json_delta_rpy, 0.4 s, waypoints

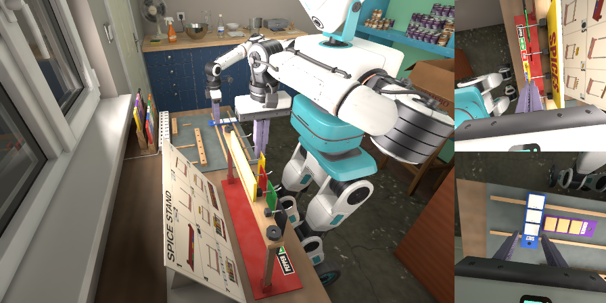R 391 -408 43, 0 0 -100, 5 100 0, 61. L 391 200 256, 0 0 -100, 100 -5 0, 1. Base. Camera 605 701 664, -19 -78 -60, -97 26 -3

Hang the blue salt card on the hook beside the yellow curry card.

{"right": {"position": {"x": -0.1, "y": 1.0, "z": -11.0}, "rotation": {"roll": 0.1, "pitch": 0.0, "yaw": 0.0}}, "left": {"position": {"x": 15.2, "y": -0.3, "z": -8.7}, "rotation": {"roll": 0.1, "pitch": -0.1, "yaw": 0.4}, "grip": 0.03}}
